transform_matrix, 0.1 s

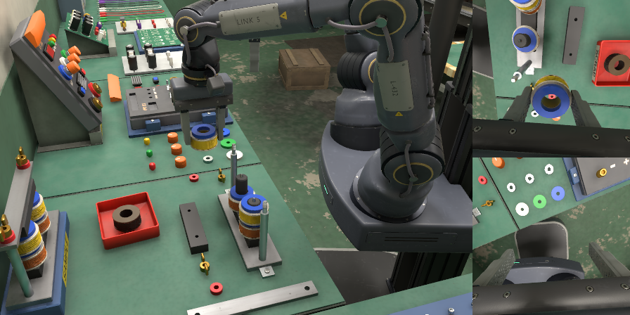R 360 -112 233, 0 0 -100, 0 -100 0, 110. L 462 161 170, 0 0 -100, 95 30 0, 55. Base. Camera 378 906 604, 2 -84 -55, -100 -2 0
right matrix: 1.000 0.000 -0.003 0.360 0.000 -1.000 0.000 -0.112 -0.003 0.000 -1.000 0.233; gripper: 0.110
left matrix: -0.299 0.954 0.005 0.462 0.954 0.299 -0.002 0.161 -0.004 0.004 -1.000 0.170; gripper: 0.055
base: 0.000 0.000 0.000

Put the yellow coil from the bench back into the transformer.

right matrix: 1.000 0.000 -0.001 0.360 0.000 -1.000 0.000 -0.113 -0.001 0.000 -1.000 0.233
left matrix: -0.300 0.954 0.002 0.429 0.954 0.300 -0.001 0.183 -0.001 0.001 -1.000 0.183; gripper: 0.045
